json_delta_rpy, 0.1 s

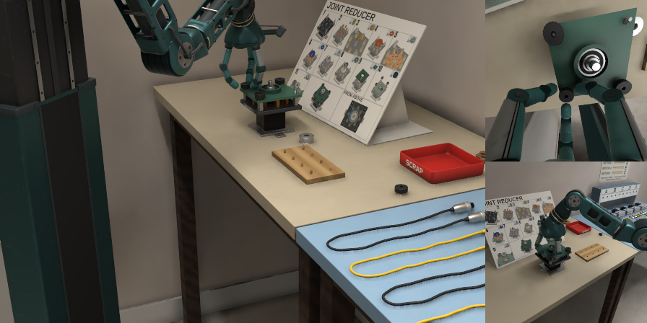R 92 486 966, 0 0 -100, 18 -98 0, 35, tips 0 -25 153, 23 13 152, -23 13 152. Base. Camera 952 -1066 1477, -46 81 -38, 88 48 -3

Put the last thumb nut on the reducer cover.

{"arm": {"position": {"x": 0.2, "y": -0.6, "z": 4.9}, "rotation": {"roll": 0.0, "pitch": 0.0, "yaw": 0.4}}}
